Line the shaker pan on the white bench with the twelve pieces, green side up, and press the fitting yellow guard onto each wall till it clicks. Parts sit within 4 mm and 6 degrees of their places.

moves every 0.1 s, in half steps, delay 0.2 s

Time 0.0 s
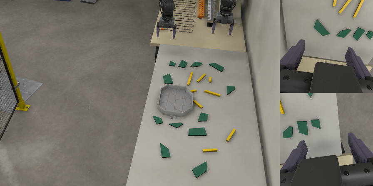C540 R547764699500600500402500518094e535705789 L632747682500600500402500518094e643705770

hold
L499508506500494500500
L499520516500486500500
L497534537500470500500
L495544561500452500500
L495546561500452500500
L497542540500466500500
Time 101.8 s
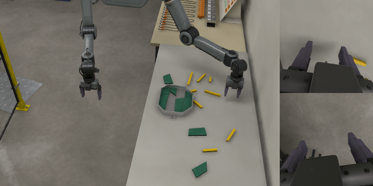C540 R432810602500600500403500524094e427750692 L642807597500600500403500524062e582740658

B503544438
B504548432
B504550428
B505552425
B505552424
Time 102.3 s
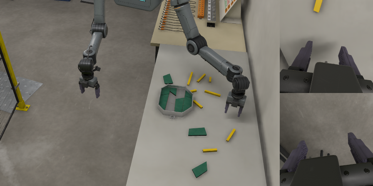C540 R430810608500600500410500543094e442750697 L634807560500600500410500544062e587740634

B505552425
B504550428
B504547433
B503543438
B503538445
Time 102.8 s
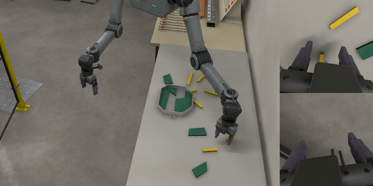C540 R428809617500600500426500568094e466750699 L609807512500600500427500568062e586740597

B502532454
B501525463
B501518473
B500510485
hold
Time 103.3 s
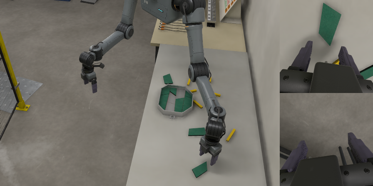C540 R428810624500600500442500582094e483750696 L584807483500600500443500582062e579740570

hold
hold
hold
hold
hold
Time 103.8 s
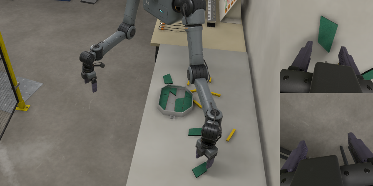C540 R428810625500600500443500582094e484750696 L582807482500600500444500583062e578740569

L496522498
L494542495500502500500
L492552493
L491552491
L494534495
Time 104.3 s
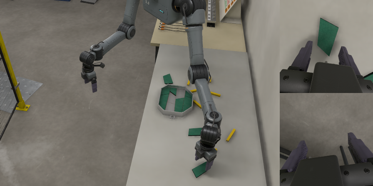C540 R428810625500600500443500582094e484750696 L581813481500600500445500583062e580738567

L499516498500502500460
L500508500500502500460
L500504500500500500460
L499502498
L500502500500500500460
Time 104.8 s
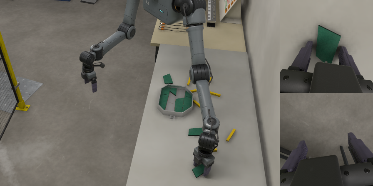C540 R428810625500600500443500582094e484750696 L580820480500600500446500584062e580736564

L500502500500500500490
L500502500500500500490
L500502500500500500490
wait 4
L500476500
L500448500
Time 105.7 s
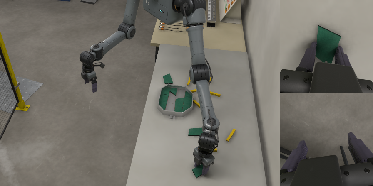C540 R428810625500600500443500582094e484750696 L580820480500600501445499584044e580736564

L501440502
L500444500
L500466500500500500500
hold
hold
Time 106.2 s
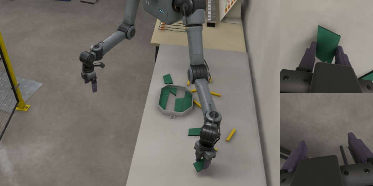C540 R428809624500600500443500582094e484750696 L580807480500600500445500584044e578739567

hold
hold
B496498500
B488494500
B479490501
B471487501
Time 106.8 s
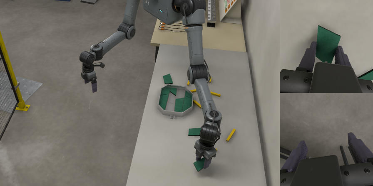C540 R429809625500600500443500582094e485750698 L580807480500600500445500584044e580739570

B464484500
L501500502 B457482500
B451479501
B447476501
B444475501
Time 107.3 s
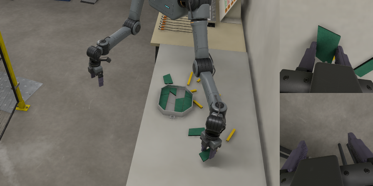C540 R440809643500600500443500582094e497750718 L592807499500600500445500584044e592739590

B441474501
B439473501
B439473500
B440474500
B442475501
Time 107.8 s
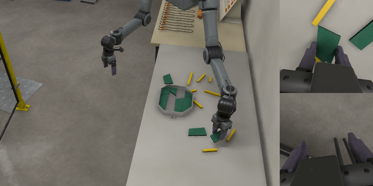C540 R459810674500600500443500582094e516750749 L612807530500600500445500583044e611739621

B445476501
B450478501
B456480501
B462483500
B468486500
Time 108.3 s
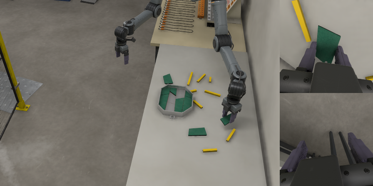C540 R477810702500600500443500582094e533750776 L630807559500600500445500583044e629739649

B476490500
B484493501
B493497500
hold
hold
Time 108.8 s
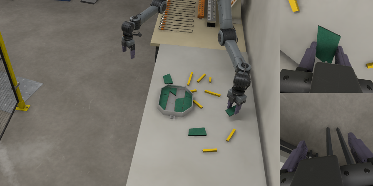C540 R485810715500600500443500582094e540750787 L638807572500600500445500583044e636739660

hold
hold
hold
hold
L491500504500498500500
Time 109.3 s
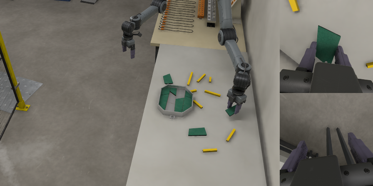C540 R485810715500600500443500582094e539750787 L638807572500600500445500583044e635739659

L474500512500494500500
L441500528500484500500
L411500540500476500500
L389502551500472500500
L380502556500468500500
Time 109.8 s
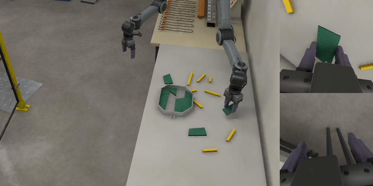C540 R485810715500600500443500582094e540750787 L628807576500600500437500578044e629744666

L378502557501466502500
L378500557501468502500
L377500555500468500500
L377500555500468500500
L377500555501468502500
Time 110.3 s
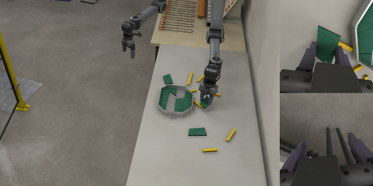C540 R485810715500600500443500582094e540750787 L598807590500600500418500558044e620749677

L379500554501468502500
L387500553500470500500
L401500548500474500500
L435500530501482502500
L466500515501492502500
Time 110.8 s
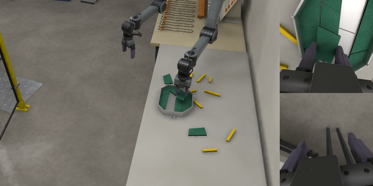C540 R485809715500600500443500582094e540750787 L561807607501600500404501527044e610749683

L486500505500498500500
hold
hold
hold
hold
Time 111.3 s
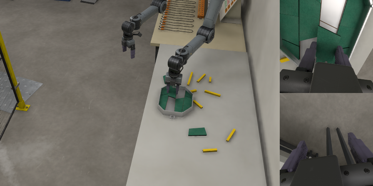C540 R485810715500600500443500582094e540750787 L554807610500600500402500521044e608749682

hold
L502500499
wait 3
L500514500
L501528502
L500532503
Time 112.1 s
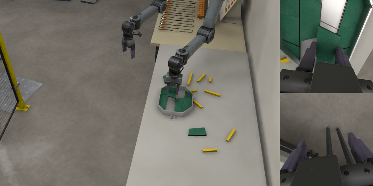C540 R485810715500600500443500582094e540750787 L555808609500600500402500521044e608749682

L498530501498500501500
L500524500
L500520500
L500516500
L500510500
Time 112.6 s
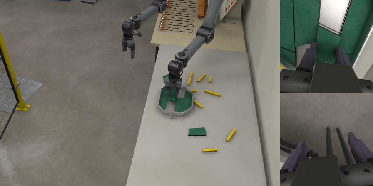C540 R485810715500600500443500582094e540750787 L555816610500600500402500521044e607749683

hold
hold
hold
L500500500500500500514
L500500500500500500505
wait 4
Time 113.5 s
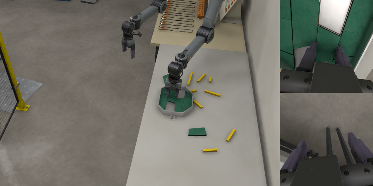C540 R485810715500600500443500582094e540750787 L555817610500600500402500521045e607749683

L501490504
L499470513500498500500
L496458538500492500500
L495454571500486500500
L493468599502482499521
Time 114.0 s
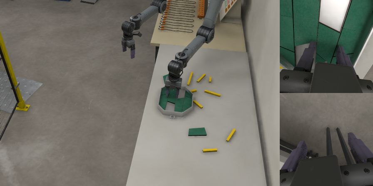C540 R485810715500600500443500582094e540750787 L554813612500600499402500520049e609750686

L492488615502480499500
L492498618500478500500
L490500619501478502500
L492502615503480500500
L492502605502482499500
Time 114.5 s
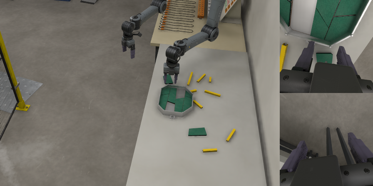C540 R485810715500600500443500582094e540750787 L552807641500600499400500501068e622755701

L493500579500486500500
L497500547500490500500
L498500521
hold
hold
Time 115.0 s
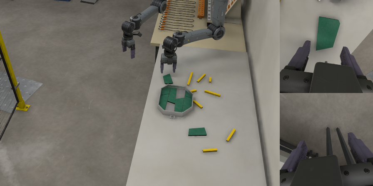C540 R485810715500600500443500582094e540750787 L551807662500600499401500488070e630755704

hold
hold
L502520493
L502542486503502500500
L501554482
L502552479500502500500
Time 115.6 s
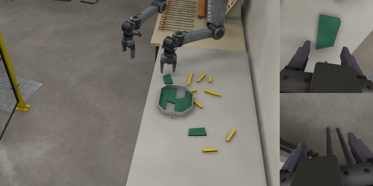C540 R485810715500600500443500582094e540750787 L551810662500600500401500488070e628755706

L502536486
L501516494498500501460
L500506500498500501460
L501506502500500500460
hold
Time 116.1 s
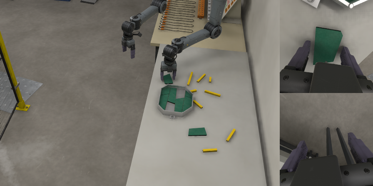C540 R485810715500600500443500582094e540750787 L551820658500600500401500489070e625755708

L499500498500500500460
L499500498500500500460
L500500500500500500490
L500498500500500500490
L502500499500500500490
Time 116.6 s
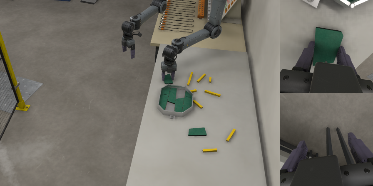C540 R485810715500600500443500582094e540750787 L551820658500600501401500489052e625755709

hold
L500500500
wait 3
L500474497500508500500
L502446493500520500500
L509438481500544500500
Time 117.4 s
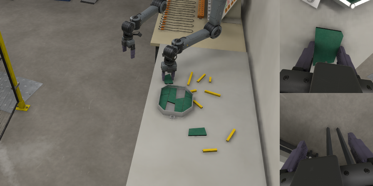C540 R485810715500600500443500582094e540750787 L551820658500600501401500490052e625755709

L512444472500570500500
L515468467499586498500
L517490463499594498500
L518500460500598500500
L516500461500598500500
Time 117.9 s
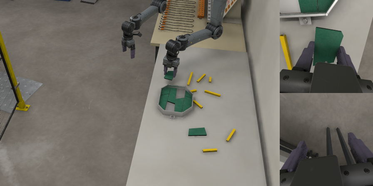C540 R485810715500600500443500582094e540750787 L554807651500600500412500548052e627755706

L517500463499598498500
L517500463499598498500
L516500461500596500500
L516500461502596499500
L516498461500598500500
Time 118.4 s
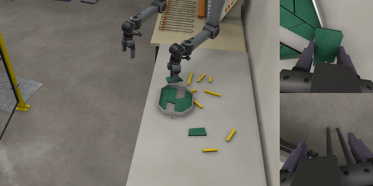C540 R485810715500600500443500582094e540750787 L560807639500600500498500600052e620755706

L516500461500598500500
L517500463499598498500
L519498461499598498500
L519500461500596500500
L516500461500596500500
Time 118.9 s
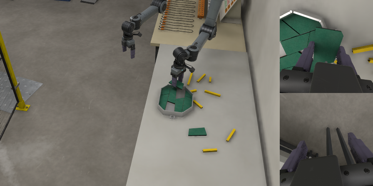C540 R485810715500600500443500582094e540750787 L564807630500600500575500566052e615754701

L516498464500590500500
L514498468500580500500
L509500479500554500500
L505500489500526500500
L502500499500510500500
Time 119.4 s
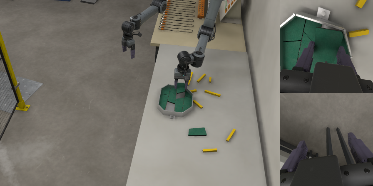C540 R485809715500600500443500582094e540750787 L568807620500600500599500486052e610751689

hold
L500500500
hold
L500502500
L500514500
L502526499
L502530499
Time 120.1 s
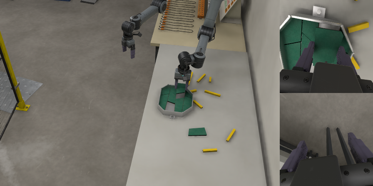C540 R485810715500600500443500582094e540750787 L569807619500600500598500481052e610751689

L500530500500500500500
L501526502
L502520503
L501514502
L501510502
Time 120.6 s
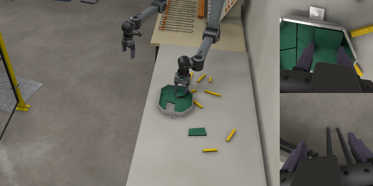C540 R485809715500600500443500582094e540750787 L569815619500600500598500481052e618751684

L500504500
L500502500
hold
hold
L500500500502500499515
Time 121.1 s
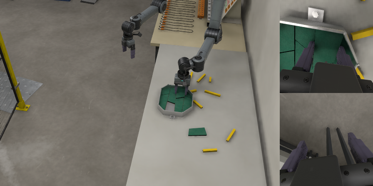C540 R485810715500600500443500582094e540750787 L569817620500600499598500481052e620751683

L500500500502500499505
hold
L500500500
hold
hold
L500490500
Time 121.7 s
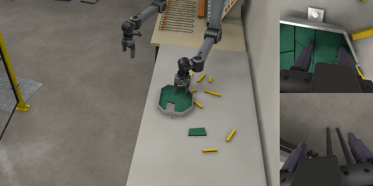C540 R485810715500600500443500582094e540750787 L569817620500600500598500481057e619751683

L500470500
L504456495500490500500
L511454492500476500500
L525466487500454500511
L537486480500432500500
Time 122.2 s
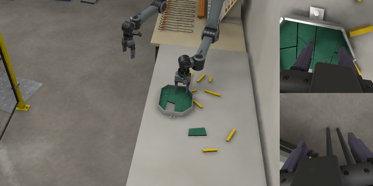C540 R485809715500600500443500582094e540750787 L570810619500600500599500487057e612751688

L546498474500418500500
L547500473499414498500
L544498473499412498500
L544500473500412500500
L547500473500412500500
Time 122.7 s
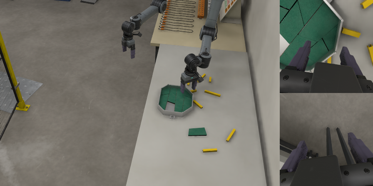C540 R485810715500600500443500582094e540750787 L581807613500600500584500555068e615752690

L547500473500414500500
L544500473500418500500
L540500476500424500500
L531500482499440498500
L519500489499464498500
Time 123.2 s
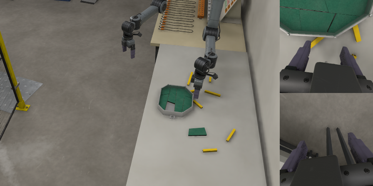C540 R485810715500600500443500582094e540750787 L593807605500600501515499599068e619753689

L509500496500484500500
L502500499
hold
hold
hold
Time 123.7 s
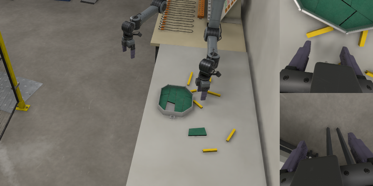C540 R485810715500600500443500582094e540750787 L597807603500600500490500600068e620753689

B503502500
B509509500
B518518500
B527526500
B534533500
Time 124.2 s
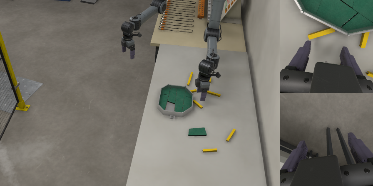C540 R484810710500600500443500582094e539750782 L596807599500600501491499600068e619753684

B539539500
L500498497 B542542500
B543543500
B543541499
B539538499
